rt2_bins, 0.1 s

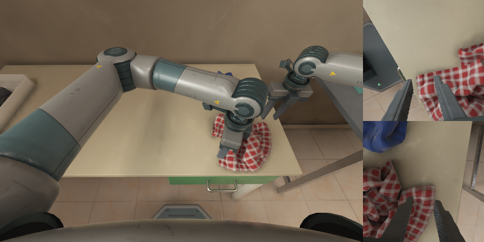R 527 -374 888, 0 0 -100, -5 -100 0, 41. L 366 -146 909, 0 1 -100, 94 -33 0, 42. Base. Head 0 55. Camera 128 -3 1423, 57 0 -82, 0 -100 0

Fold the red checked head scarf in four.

0 128 128 127 128 128 128 173 127 127 127 128 128 127 171 128 128 128 128 128
